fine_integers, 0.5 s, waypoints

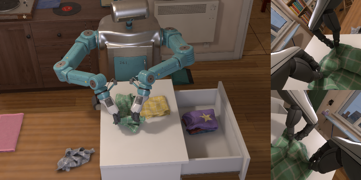R 640 -85 268, -2 17 -99, 93 37 4, 0, tips 16 38 125, 22 52 126, 4 53 126. L 638 16 269, -2 1 -100, -91 42 3, 0, tips 16 -39 125, 21 -54 125, 4 -49 127. Base. Camera 1980 -29 1600, -76 2 -65, 5 100 -2
64023,-8497,26782,-16905,-25045,-1913,0,1569,3753,12536,2218,5181,12615,366,5291,12578,63815,1552,26889,16779,-26394,-348,0,1588,-3934,12523,2138,-5352,12533,443,-4930,12663,0,0,0

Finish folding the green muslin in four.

63039,-8549,28614,-16216,-24891,-2922,0,1562,4617,12263,2109,4514,12419,410,4980,12496,64691,1389,27630,16835,-26375,-299,0,1548,-4732,12276,2095,-4948,12385,469,-4522,12495,29,-3,0
